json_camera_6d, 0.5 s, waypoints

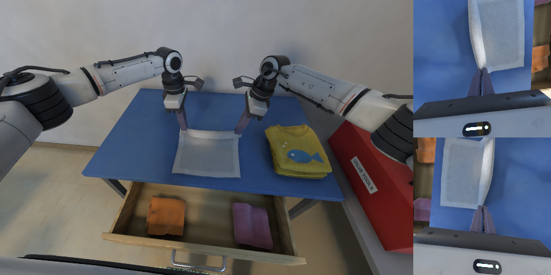R 126 -30 624, -24 63 74, 10 -74 66, 4. L -91 -45 636, 7 67 74, -10 74 -66, 5. Base. Head 6 49. Camera 1318, 0 -66 -75
{"right": {"position": [0.126, -0.030, 0.624], "rotation": [-0.966, -0.231, -0.113, 0.101, -0.744, 0.661], "gripper": 0.004}, "left": {"position": [-0.091, -0.045, 0.636], "rotation": [0.992, 0.035, -0.118, -0.105, 0.744, -0.660], "gripper": 0.005}, "base": [0.000, 0.000, 0.000], "head": [0.101, 0.850]}

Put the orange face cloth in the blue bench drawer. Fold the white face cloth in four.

{"right": {"position": [0.119, 0.018, 0.584], "rotation": [-0.961, -0.268, -0.072, 0.099, -0.573, 0.814], "gripper": 0.006}, "left": {"position": [-0.102, 0.004, 0.592], "rotation": [0.995, 0.035, -0.098, -0.100, 0.571, -0.814], "gripper": 0.007}, "base": [0.000, 0.000, 0.000], "head": [0.099, 0.850]}
